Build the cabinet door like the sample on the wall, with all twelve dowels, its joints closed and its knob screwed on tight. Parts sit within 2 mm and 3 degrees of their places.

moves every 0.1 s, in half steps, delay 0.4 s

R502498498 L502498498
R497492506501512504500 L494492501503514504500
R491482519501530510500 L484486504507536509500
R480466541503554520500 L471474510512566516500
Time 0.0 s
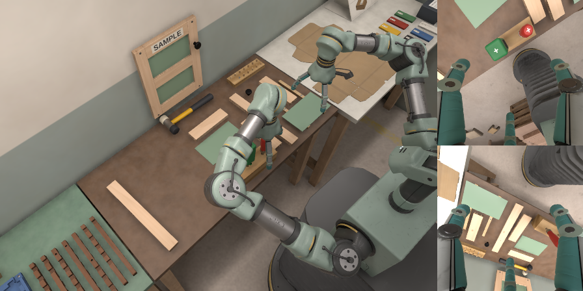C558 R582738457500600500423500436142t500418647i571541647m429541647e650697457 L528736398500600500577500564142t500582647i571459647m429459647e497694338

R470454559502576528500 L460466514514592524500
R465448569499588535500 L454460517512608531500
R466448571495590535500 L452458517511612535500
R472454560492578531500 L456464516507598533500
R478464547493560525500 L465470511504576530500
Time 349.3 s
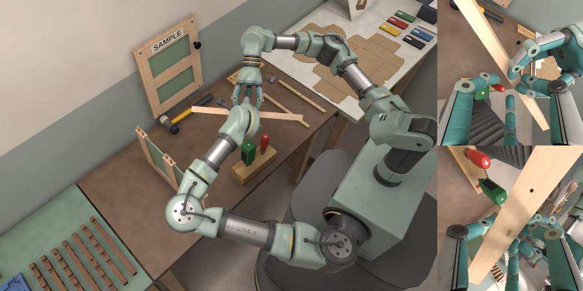C558 R516726427488567426489426434040t500461647i516517643m485517643e592702472 L515725420509575565511434574044t500530647i526485647m474485647e473696325

Lt500498499i497501499m502501499
Lt500495496i494504496m506504496
Lt500485492i485510490m515510490
Lt500477488i476515483m525515483
Li480513486m520513486
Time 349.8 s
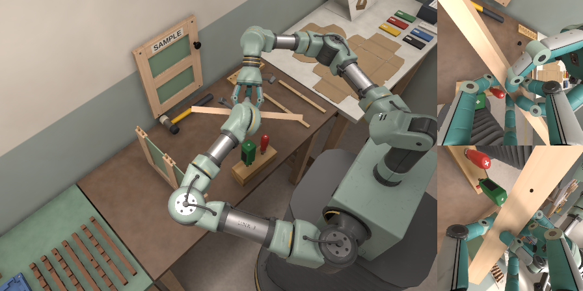C558 R516727427489567426489426434040t500461647i516517643m485517643e592702472 L515729425508575565511434575027t500522648i519489647m482489647e474699328

Rt500515496i501494499m499494499 Lt500475487i487513491m513514490
Rt500510497i506497501m494497501 Lt500476488i487513490m513513489
Rt500500499i516503503m483503503
Rt500493500i523507504m477507504
Rt500492500i521508503m477506503
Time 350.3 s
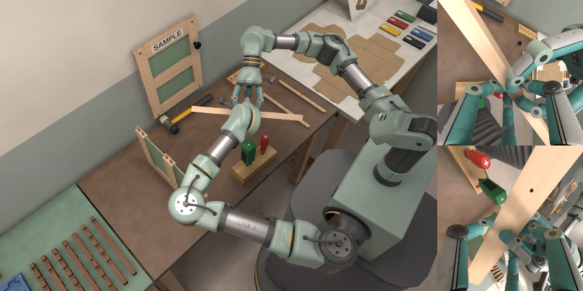C558 R516726427488567426489425434040t500461647i516517643m485517643e592702472 L515730425508575565511434575012t500521646i506491640m494491641e474699328

R502498498t500492500i515505501m485505501
Rt500496500i506501500m494502500
Rt500499500
R502496500
R506480515
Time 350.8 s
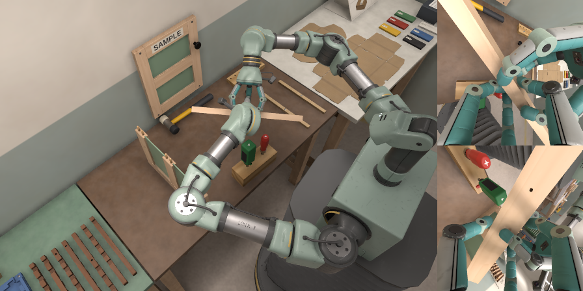C558 R516726427488567426489425434073t500455647i537524647m462523647e592701472 L515730425508575565510434575013t500521646i506490641m494490641e474699328

R509462537
R521444566
R535438588 L499494496498498498500
R550450600 L484482484492482487500
R562468598 L462466471482462472500
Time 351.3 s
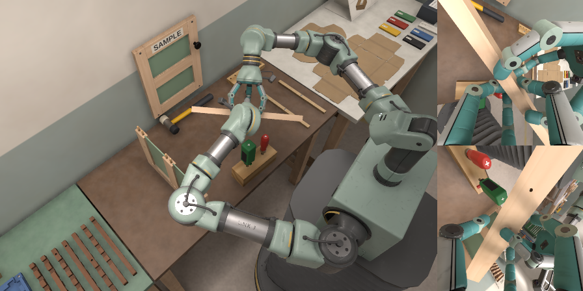C558 R516724429488567426489426434079t500452647i541524647m459524647e592700472 L515730425508575565511434575013t500521646i506490641m494490641e474699328

R559484579 L435446451472436456500
R548492556 L414430437464416444500
R528496530 L399422425459398439500
L392420420457388439500
L384430421456382444500
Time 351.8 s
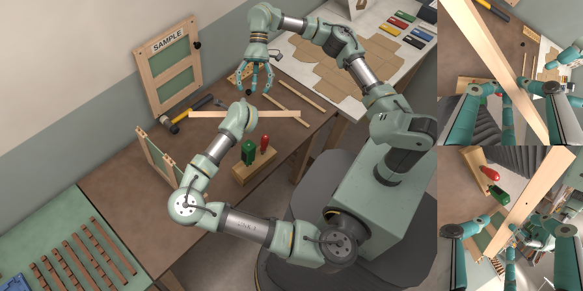C558 R526716449488567426489425434079t500452647i541524647m459524647e599693474 L509725420507581559484443580013t500521646i506490641m494490641e473696326

L378444424457378450500
L373468429458376457500
L368488436459372463500
L365516446458370472500
L367538458458368478500
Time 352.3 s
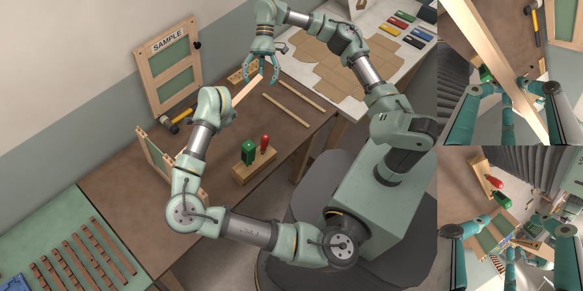C558 R528716452488567426489425434079t500452647i541524647m459524647e601692474 L489713407504592539419480555013t500521646i506490641m494490641e474684319

L375558469462374485500
L388564477464382491500
L413560482471404498500
L440550486478428501500
L462544491488456504500
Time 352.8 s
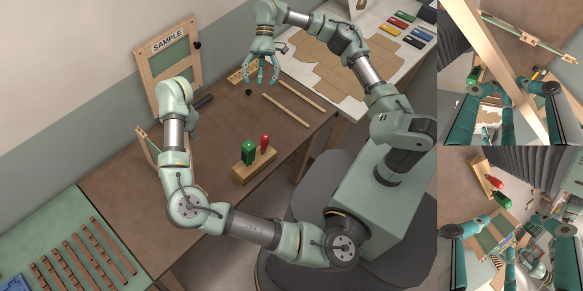C558 R528716452488567426489426434079t500452647i541524647m459524647e601692474 L462717396502599514404506473013t500521646i506490641m494490641e476678321

L481542493494478503500
L489532495
hold
hold
hold
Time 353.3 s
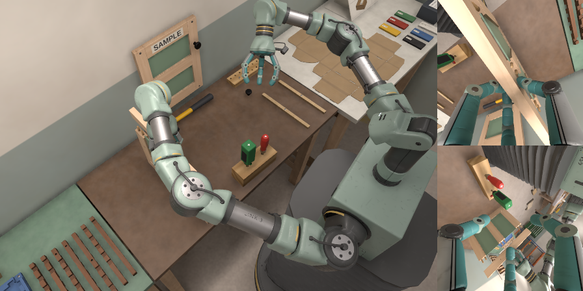C558 R528716452488567426489426434079t500452647i541524647m459524647e601692474 L449729394499600500428500431013t500521646i506490641m494490641e477682329

hold
hold
hold
hold
hold
hold
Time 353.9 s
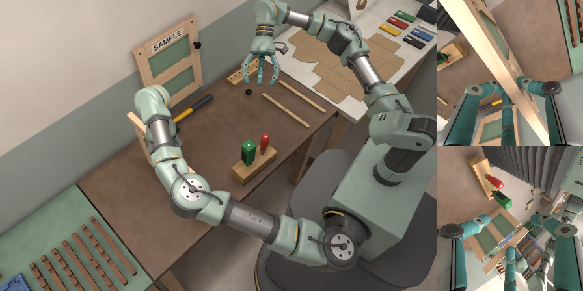C558 R528716452489567426489426434079t500452647i541524647m459524647e601692474 L449730394499600500428500431013t500521646i506490641m494490641e476684329

hold
R489506479499506504500
R474514459495514511500 L503496495
R456528431491526519500
R441534413487534524500
R431540399484540529500
R424540391482542531500
R427538393480542531500
R434532402482538529500
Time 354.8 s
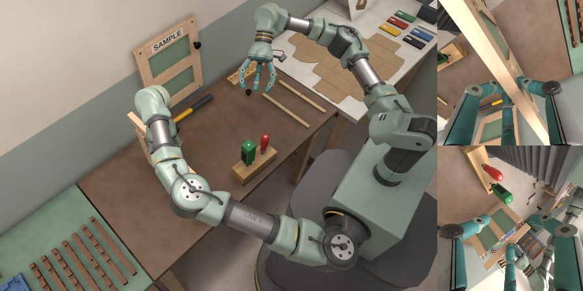C558 R522720444476563426489423438079t500452647i541524647m459524647e604700476 L449730394499600500428500431013t500521646i506490641m494490641e476684329

R449524422485530524500
R466516442488520518500
R481508464493512511500
hold
hold
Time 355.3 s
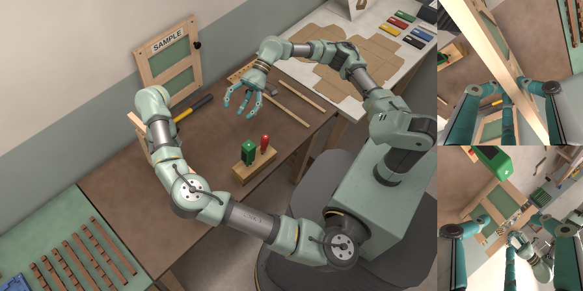C558 R507728425446548430489414450079t500452647i541524647m459524647e606716476 L449730393499600500428500431013t500521646i506490641m494490641e476684329

hold
hold
hold
hold
hold
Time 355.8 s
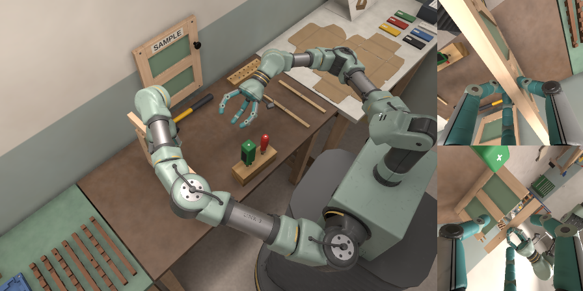C558 R504729421441543432491412453079t500452647i541524647m459524647e606720476 L449730393499600500428500431013t500521646i506490641m494490641e476684329

hold
L504506497494502499500
L506514497490502499500
L506518497490502499500
L506518499492502501500
L504516497
L504516497
L503514495500500500500
L503514495
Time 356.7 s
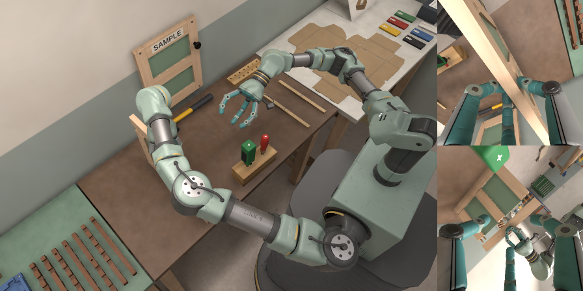C558 R504729421441543432491412453079t500452647i541524647m459524647e606720476 L449734393499600495427496432013t500521646i506490641m494490641e477684331

L503514495
L502516498
L501516496
hold
hold
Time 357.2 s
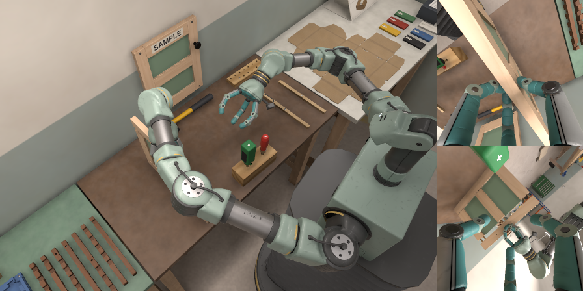C558 R504729421441543432491412453079t500452647i541524647m459524647e606720476 L449736393499600495427496432012t500521646i506491641m495490641e477686331

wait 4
L501516496t500488495i493507496m507507496
Lt500499500i499500500m501500500
Lt500502500i501499500m499499500
Lt500503500i502499500m498499500
Lt500503500i503499500m497499500
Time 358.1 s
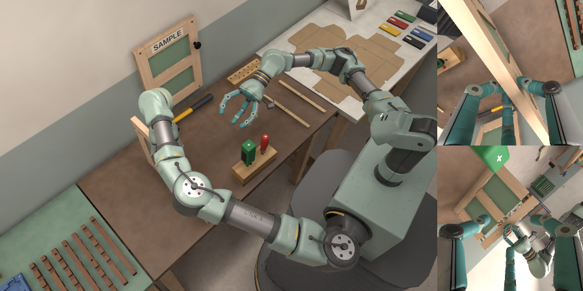C558 R504729421441543432491412453079t500452647i541524647m459524647e606720476 L449736393499600495427496432012t500521646i506491640m495491641e477686331

Lt500507500i509497502m490497502
Li513497504m486496504
Lt500504500i513497504m486497504
Li510498503m490498503
Li507499502m494499502
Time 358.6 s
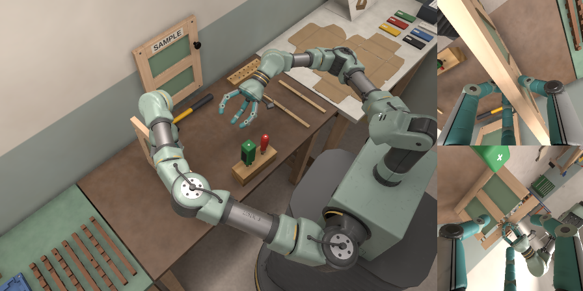C558 R504729421441543432491412453079t500452647i541524647m459524647e606720476 L449738393499600495427496432021t500526646i510488641m490488642e476687331

R502482498 L502486498t500508500i511495501m490496501
R502452498 L504466497t500511500i512494501m488494501
R502412498 L504436497
R502380498 L504408497
R502374498 L504392497
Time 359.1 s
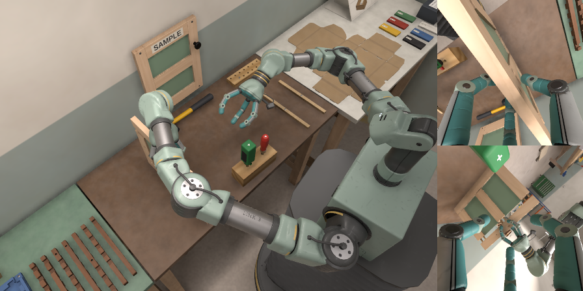C558 R504728421441543432491412453079t500452647i541524647m459524647e606719476 L449738393499600495427496432044t500531646i525485646m475485646e476687331

R502392498 L504390497
R502424498 L504404497
L504426497
L504450497
hold
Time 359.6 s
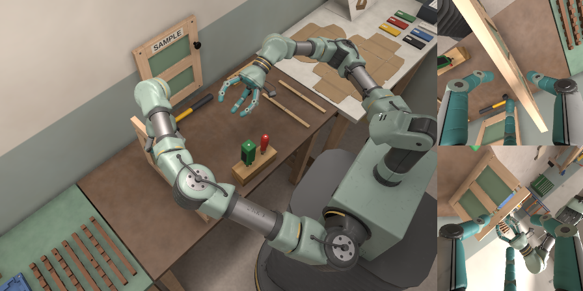C558 R504707421441543432491412453079t500452647i541524647m459524647e603708476 L449720393499600495427496432065t500541646i535480646m465479647e480677334

hold
R501496496
hold
hold
hold
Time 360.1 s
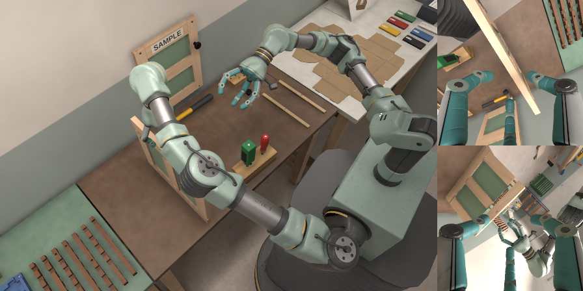C558 R504704421441543432491412453079t500452647i541524647m459524647e602706476 L449712394499600495427496432065t500541646i535480646m465479647e484670337

hold
hold
L503500495
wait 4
B505505504
B513515511
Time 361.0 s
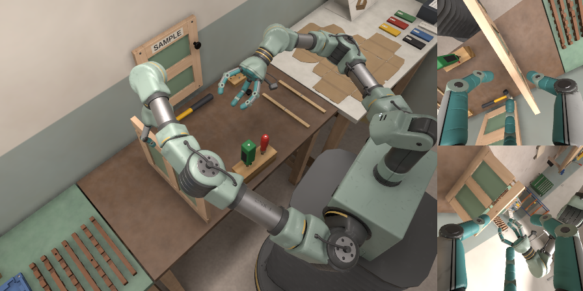C558 R504704421441543432491412453079t500452647i541524647m459524647e602705476 L449712393499600495427496432065t500541646i535480646m465479647e484670337

B522526518
B530535525
L484508490502500498500 B536542530
B540547533
B540549534
B539547534
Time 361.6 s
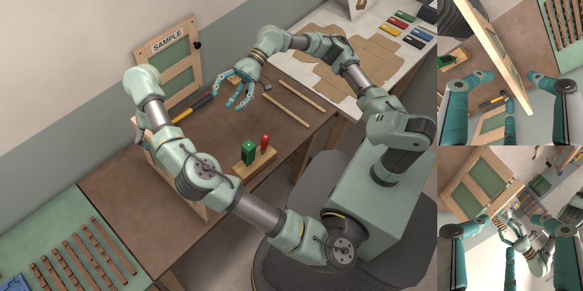C558 R493703416443542430493412453079t500452647i541524647m459524647e582705473 L440712386499600494429495429065t500541646i535480646m465479647e472671329

B536542531
B531536527
B524528521
B515518513
B506508505
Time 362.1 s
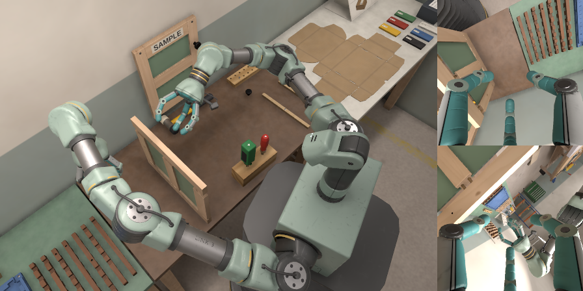C558 R451704393452543423498412452079t500452647i541524647m459524647e536705462 L401713357501600495439496421065t500541646i535480646m465479647e443670304

hold
hold
hold
L495504495500500500500
hold
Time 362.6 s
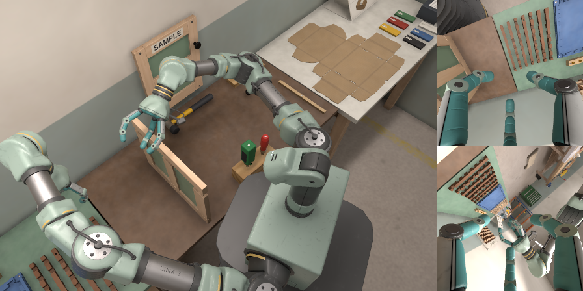C558 R434704382457543421501412452079t500452647i541524647m459524647e521705457 L386713343501600495443497418065t500541646i535480646m465479647e434670295

hold
hold
hold
hold
hold
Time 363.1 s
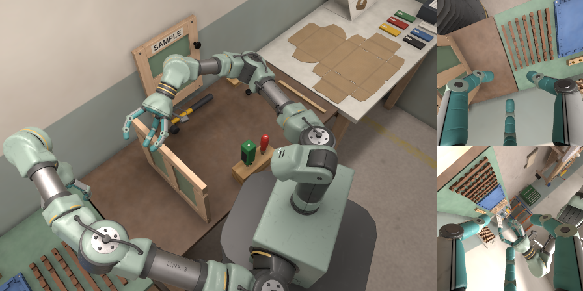C558 R435704382457543421501412452079t500452647i541524647m459524647e520706457 L387713344501600495443496418065t500541646i535480646m465479647e434671295

hold
hold
hold
R501504508514498498500t500505500i496498500m504497500 L529498506500502500500
R499512520528494496500 L561496518502504500500
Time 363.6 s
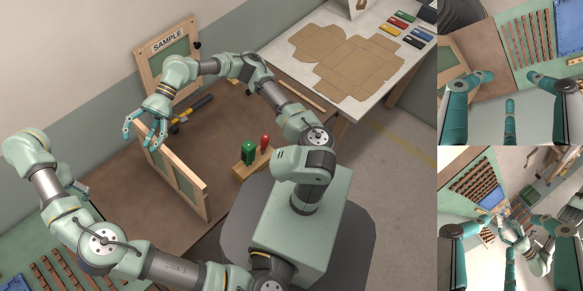C558 R436704383456543421501412452079t500452647i541524647m459524647e520705457 L388712344500600495443496418065t500541646i535480646m465479647e434671295

R495520537546490494500t500505500i496498500m504497500 L599496531502506500500
R491528548559486492500t500503499i496498499m503498499 L627498541502508500500
R490532556569482488500t500509498i489494498m511494498 L644498549502510500500
R488536560573478486500t500503499i497498499m504498499 L655498551504512499500
R489536564574476482500t500499501i501500501m499501501 L657500553504512499500
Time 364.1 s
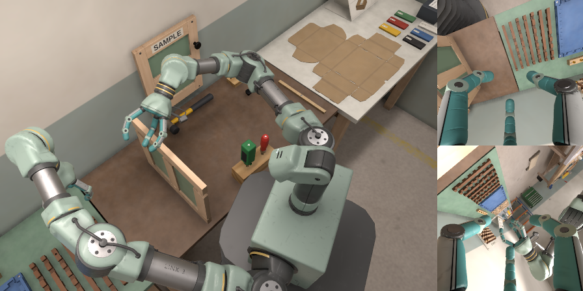C558 R435705385458550424501417445072t500457647i538522647m462522647e519701456 L393712346500600495442496419065t500541646i535480646m465479647e433670292

R489538564574474480500t500496501i504502501 L659502553504512499500
R488538562572474478500 L659508555504510499500
R488538560569472476500 L659518553502510500500
R488536556565472475500 L657528553502512498500
R489534552559474476500 L653538551502512498500e503548582
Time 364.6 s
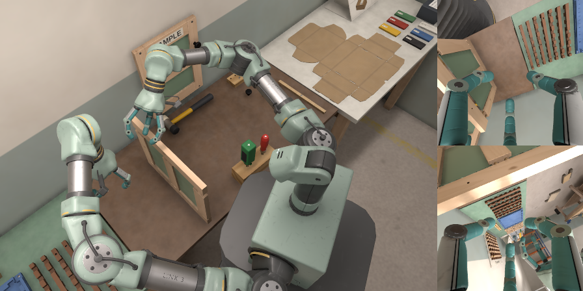C558 R433714397473582450505449414062t500460646i534519646m467519646e511684448 L421712356499600497436497423065t500541646i535480646m465479647e433671291

R492526542548478479500 L642546549504512497500
R496518531534484485500 L627548543504510499500
R498510516521490491500 L601542532
L574532522502506500500
L544518512
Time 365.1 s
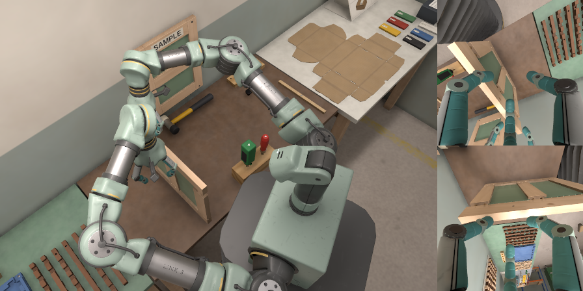C558 R431722410494599488518489402066t500459647i535520647m464521647e501672434 L451717367499600498430498428065t500541646i535480646m465479647e434677304

L523508505
R502498498
hold
hold
hold
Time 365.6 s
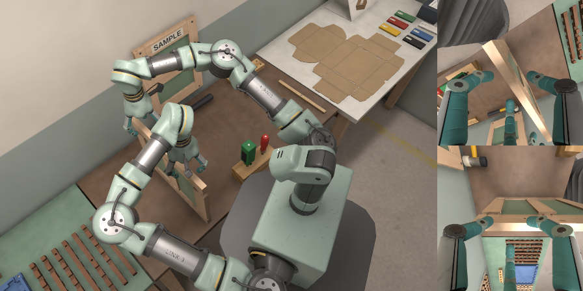C558 R430724413500600500523500403066t500459647i535520647m464521647e499670431 L468725373499600500427499431065t500541646i535480646m465479647e435683314

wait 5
L500496498
hold
hold
hold
R504522497 L500522498
R504548497500502498500 L500548500502500498500
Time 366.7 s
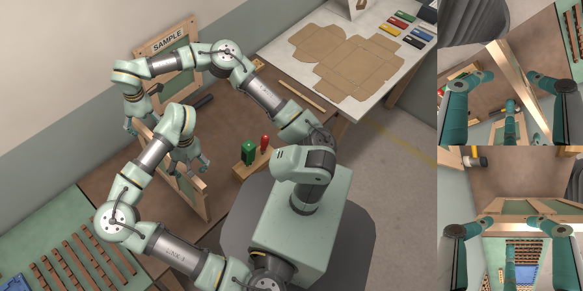C558 R430724413499600500523500403066t500459647i535520647m464521647e499670431 L468725373499600500427499432065t500541646i535480646m465479647e435683314

R504578499 L500578500
R502596500 L500596500
R502608500 L500608498
R504614497 L502614498
R504602497 L504602497
R504588497 L504588497
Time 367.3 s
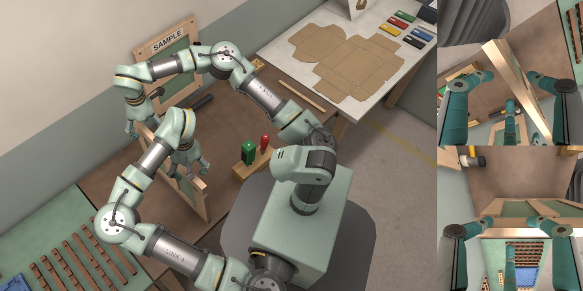C558 R430735414500600500522500403066t500459647i535520647m464521647e498676433 L468735374500600500427500432065t500541646i535480646m465479647e434691314

R504572497 L504572497
R504562497 L503562495
R504556497 L501556496
R504564497 L501562496
R504560497 L501558496
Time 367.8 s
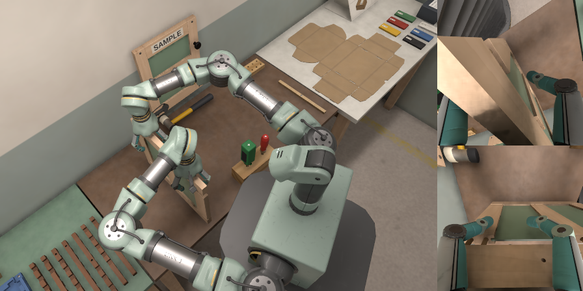C558 R430754414500600500522500403066t500459647i535520647m464521647e497688437 L468755374500600500427501432065t500541646i535480646m465479647e432705314

hold
R504552499
R494502503500500498500 L494502503
hold
hold
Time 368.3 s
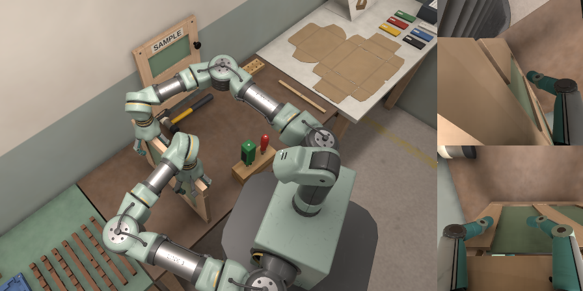C558 R430757413498600499522499402066t500459647i535520647m464521647e496691437 L468757374500600501427501432065t500541646i535480646m465479647e432708314

hold
R502504502
R501502506 L499500504
R494494517501500496500 L493490511
R479490535503498494500 L480484527498500498500
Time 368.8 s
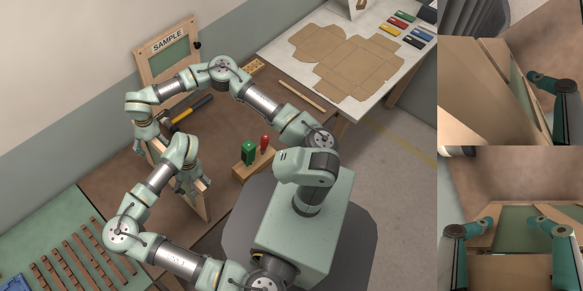C558 R429757413498600499522499402066t500459647i535520647m464521647e497690437 L467757374500600501427500432065t500541646i535480646m465479647e432707314

R455490557 L457486550
R441492569 L434488574
R444500562 L416492593
R458512546 L407496602
R478530527 L407496600
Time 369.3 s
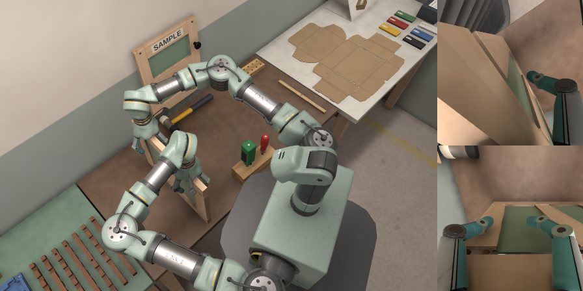C558 R427756417500600500523500403066t500459647i535520647m464521647e495690435 L465756377500600500427500432065t500541646i535480646m465479647e433705316

R492546513 L417502586
R501558506 L438510563
R503568504 L457526542
R503568504 L475540524
L486550512
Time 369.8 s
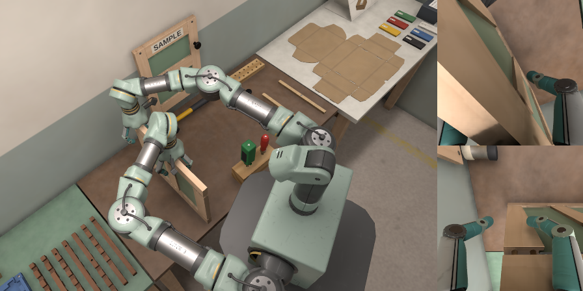C558 R418757427500600500523500403066t500459647i535520647m464521647e488693427 L449755395501600499427500431065t500541646i535480646m465479647e439701327

L493556505
L494564503
hold
L494562503
hold
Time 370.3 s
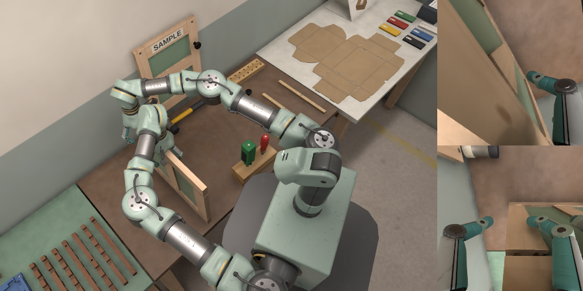C558 R417758427499600499523500403066t500459647i535520647m464521647e487696426 L443758401499600501427500431065t500541646i535480646m465479647e442702332

R493506507500500498500 L493504507500500498500
hold
L493506507
R497508506502500502500
hold
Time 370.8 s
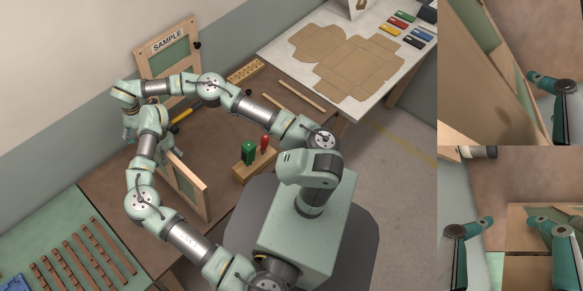C558 R418758427500600498523498403066t500459647i535520647m464521647e486696425 L443758401499600500427499431065t500541646i535480646m465479647e443702333

R506508499 L503506495
R516500488502500500500 L512498484
R531490474 L526490468
R557488446 L550488440500500498500
R580488420502500502500 L577488417
